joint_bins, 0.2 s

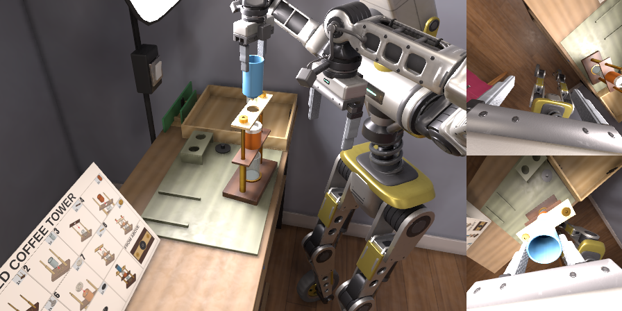R joints 130 59 -91 117 -55 110 129, 313 -235 1236, 0 0 -100, -90 -43 0, 57. L joints 138 41 -99 113 132 -98 72, 312 138 1247, 0 0 -100, 0 -100 0, 110. Torso joints 477. Base. Camera 727 667 1664, -29 -74 -60, -93 37 -1

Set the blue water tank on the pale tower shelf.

128 127 128 129 129 127 130 121 128 128 128 128 128 128 128 255 128 128 128 128
